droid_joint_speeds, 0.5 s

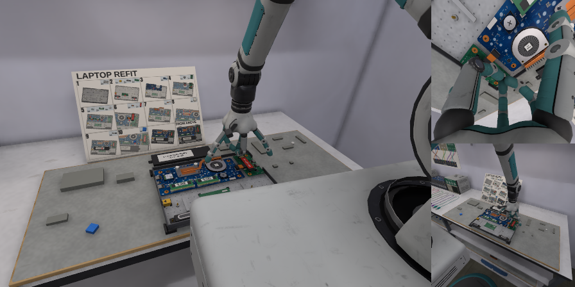R joints 3 49 99 -1 32 1, 599 -28 72, 0 -1 -100, 100 -6 0, 6, tips 0 -11 133, 102 -33 138, 7 8 133, -7 9 133, -101 -33 138. Torso joints 778. Base. Camera -2 248 501, 81 -27 -52, -29 -96 5

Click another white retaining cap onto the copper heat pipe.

[-0.40, 0.01, 0.07, -0.01, -0.08, 0.17, 1.00, 0.000, 0.000, 0.000, 0.000, 0.000, 0.000, 0.000, 0.000, 0.000, 0.000, 0.000, 0.000, 0.000, 0.000, 0.000, 0.000, 0.000, 0.000, 0.000]
